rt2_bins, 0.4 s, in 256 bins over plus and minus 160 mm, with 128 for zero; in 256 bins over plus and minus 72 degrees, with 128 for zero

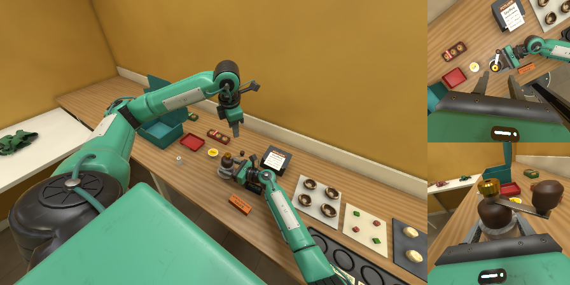R 544 290 58, -2 97 -26, 100 2 0, 73. L 538 267 303, 19 -9 -98, -64 -77 -5, 44. Base. Head 37 44. Camera 122 52 689, 57 42 -70, 60 -80 0

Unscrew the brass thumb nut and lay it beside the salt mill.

0 128 128 128 128 128 128 104 132 144 80 135 144 129 153 128 128 128 128 128
